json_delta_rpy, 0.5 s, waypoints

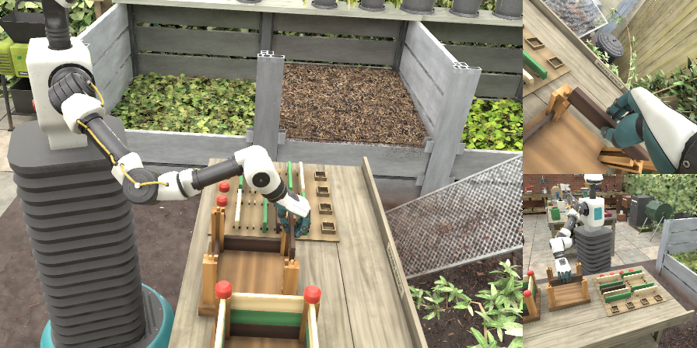R 532 -570 214, -1 0 -100, 99 -16 -1, 7, tips 15 35 124, 21 58 125, 4 56 125, -12 53 122, -28 54 109. Base. Camera 73 -1527 1045, 30 79 -53, 95 -32 5

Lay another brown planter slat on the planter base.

{"arm": {"position": {"x": 0.2, "y": 0.5, "z": -90.9}, "grip": 0.00, "thumb": {"thumb_x": -1.5, "thumb_y": 12.1, "thumb_z": -4.0}, "index": {"index_x": -0.7, "index_y": -8.2, "index_z": -2.5}, "middle": {"middle_x": 0.2, "middle_y": -4.0, "middle_z": -1.7}, "ring": {"ring_x": 0.3, "ring_y": -2.2, "ring_z": -1.0}, "little": {"little_x": 0.1, "little_y": 0.6, "little_z": 0.0}}, "base": {"forward": 0.0, "left": -0.1, "turn_left": 0.0}}
